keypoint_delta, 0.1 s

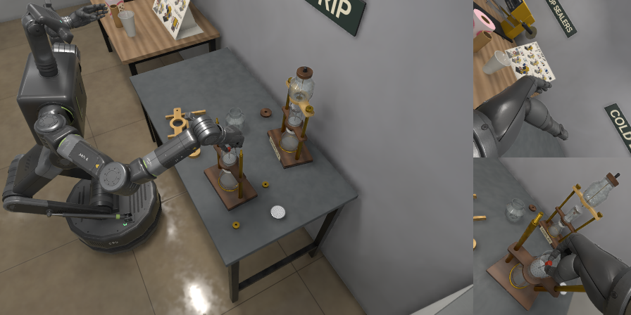R -26 893 728, 2 100 3, 70 -3 72, 2, tips 15 34 124, 16 58 126, 6 44 65, -10 41 58, -22 41 52. L -648 770 1456, 99 -11 -8, -9 -7 -99, 96, tips 15 12 123, 21 -106 124, 4 -106 125, -13 -107 122, -28 -104 102. Base. Camera 1138, 0 79 61, 100 0 0

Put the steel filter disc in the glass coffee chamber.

R500500500496500497503499503t500498500i500501500m500500500r501500500l501499501 L500500500 B500500500
